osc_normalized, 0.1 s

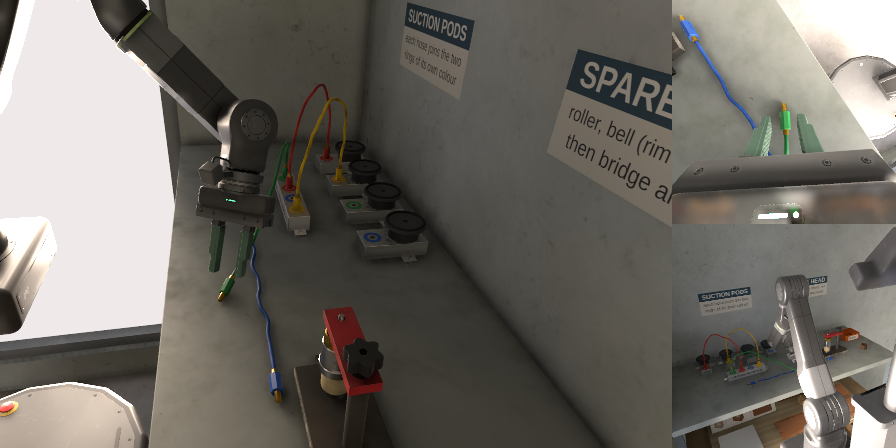R 505 -176 48, -21 -37 -90, -88 48 0, 33. Base. Camera 497 -794 483, 24 83 -50, 97 -25 6

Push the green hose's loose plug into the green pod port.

[-0.001, -0.002, -0.044, 0.000, 0.000, 0.000, 0.45, 0.000, 0.000, 0.000]
